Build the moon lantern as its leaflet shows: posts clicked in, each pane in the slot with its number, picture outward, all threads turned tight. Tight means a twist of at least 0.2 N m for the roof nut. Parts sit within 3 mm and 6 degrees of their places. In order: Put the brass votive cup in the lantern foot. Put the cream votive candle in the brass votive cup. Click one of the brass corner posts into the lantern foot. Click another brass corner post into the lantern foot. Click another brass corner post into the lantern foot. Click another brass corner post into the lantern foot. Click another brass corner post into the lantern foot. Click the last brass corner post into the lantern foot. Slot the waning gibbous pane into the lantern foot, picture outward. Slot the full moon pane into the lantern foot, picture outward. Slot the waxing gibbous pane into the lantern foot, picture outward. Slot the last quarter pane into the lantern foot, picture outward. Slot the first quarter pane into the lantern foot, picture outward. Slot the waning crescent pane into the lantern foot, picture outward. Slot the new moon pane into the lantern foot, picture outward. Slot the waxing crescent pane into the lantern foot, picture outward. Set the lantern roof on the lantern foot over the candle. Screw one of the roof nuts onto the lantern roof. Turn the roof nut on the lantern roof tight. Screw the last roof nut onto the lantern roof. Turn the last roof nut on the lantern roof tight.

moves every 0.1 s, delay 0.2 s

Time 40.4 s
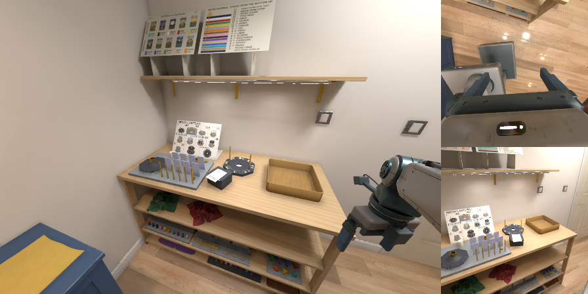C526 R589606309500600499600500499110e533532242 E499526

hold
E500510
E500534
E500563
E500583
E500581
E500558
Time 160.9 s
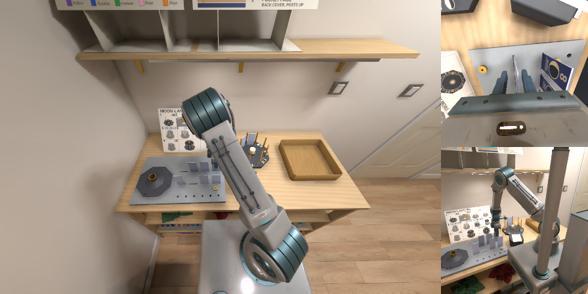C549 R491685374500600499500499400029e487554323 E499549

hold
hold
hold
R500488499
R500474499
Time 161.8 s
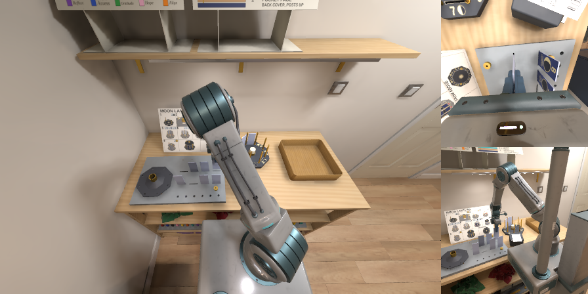C549 R492669375500600499499499400002e490546315 E499549

R540459526499512500500
R546468531500514500500
R550476533500516500500
R552482534500516500500
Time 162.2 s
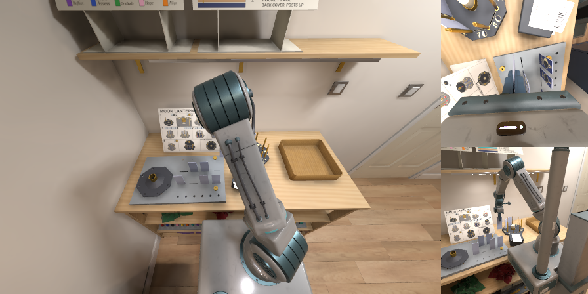C549 R507652384499600499483498401002e498542314 E499549

R553486535500516500500e512514527
R553488536500516499500e513517529
R553488536501516499500e517519530
R553489535501516500500
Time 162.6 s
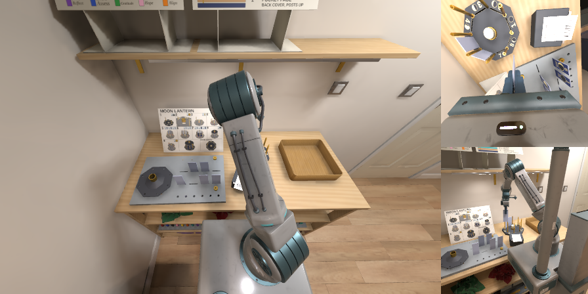C549 R529646398499600498461498408002e504547324 E499549

R553489535500516500500
R551489535500516500500
R547494532500515499500
R542500528501513500500
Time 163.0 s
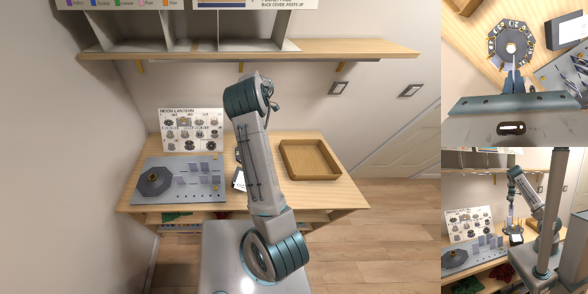C549 R551641412499600498440498420002e514556337 E499549

R532509521501510500500
R522516515501507500500
R512518508
R505514504
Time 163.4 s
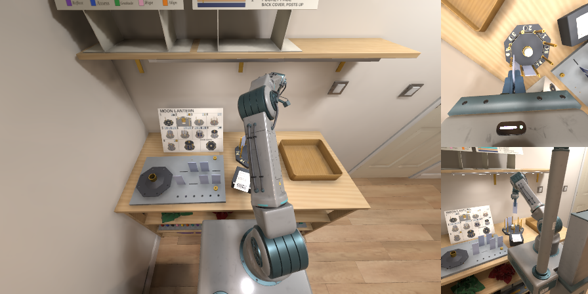C549 R565644421499600499429498430002e524566346 E499549

R501507501
hold
hold
R500500500
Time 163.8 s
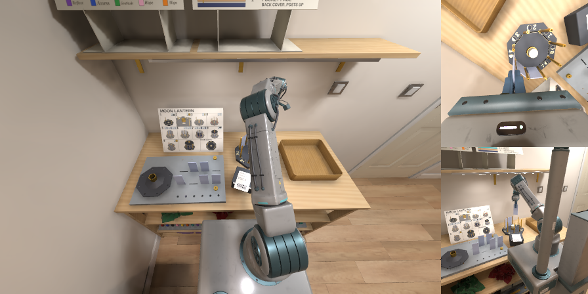C549 R567648422499600499428499431002e525568347 E499549

R501502500
R501510500
R500521501
R500534501
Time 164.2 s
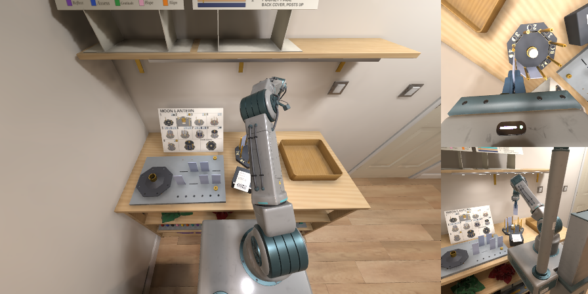C549 R567649422499600499428499431002e525569348 E499549

R500542500
R500544499
R499541500
R499535500
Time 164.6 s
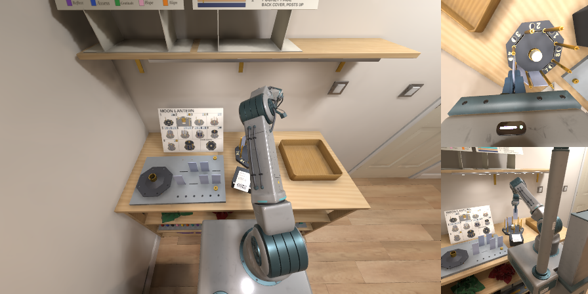C549 R567667422499600499428498431002e525575351 E499549

R500528500
R500520500
R500514500
R500507500
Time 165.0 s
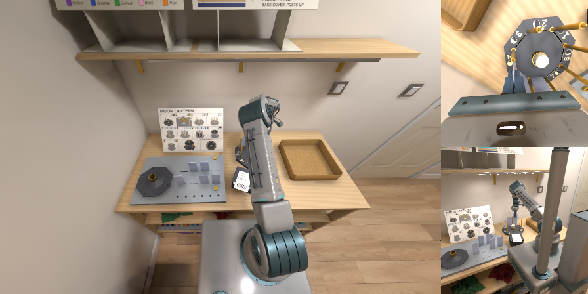C549 R567677422499600499428499431002e526581354 E499549

hold
hold
hold
hold
hold
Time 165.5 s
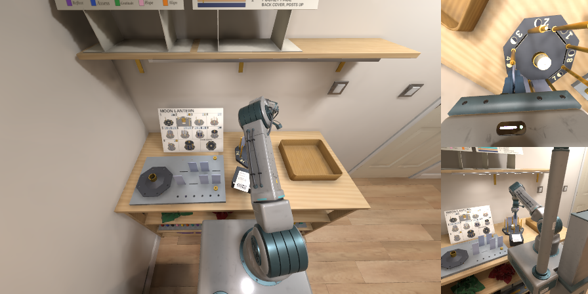C549 R567679422499600499428499431002e526582354 E499549

R500500500e497502501
R500502500
R500505500
R500506500
R500505500
R500505500
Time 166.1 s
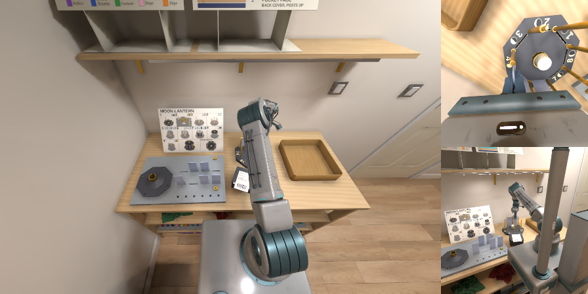C549 R567681422499600499428499431002e525583355 E499549

R500505500
R501506500
R501505501
R501505501
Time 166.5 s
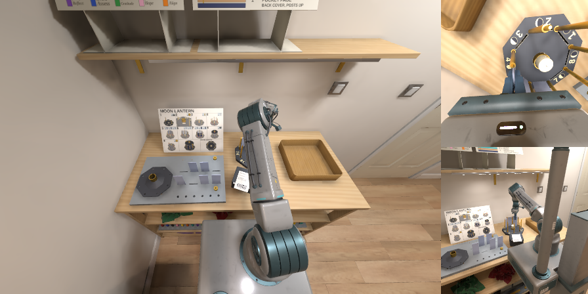C549 R567683422499600499428499431002e525584355 E499549

R500505501
hold
R500501500
hold
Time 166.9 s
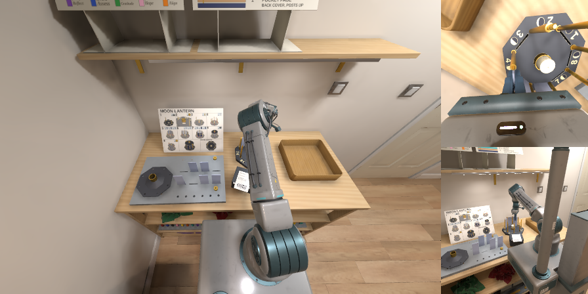C549 R567685422499600499428498431002e526586356 E499549

hold
R500500500500500500510
R501500500500500500508
hold
R500500500
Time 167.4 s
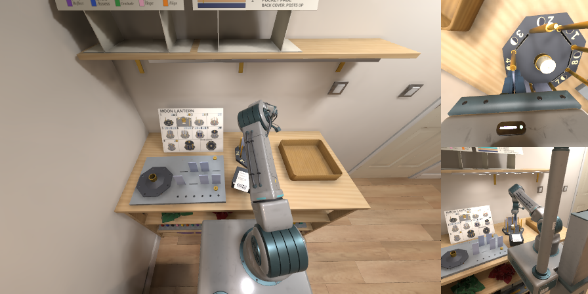C549 R567685422499600499428498431012e526586355 E499549

R500498500
R500493500
R500485500
R500476500
